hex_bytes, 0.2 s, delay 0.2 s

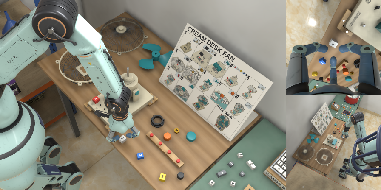R -79 1118 604, 1 100 0, 74 -1 68, 32, tips 0 -24 133, 21 12 133, -21 12 133. Base. Camera 1168, 0 81 58, 100 0 0

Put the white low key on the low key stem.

7FF8008A8800800800C6D800800800800800800800800800800800800
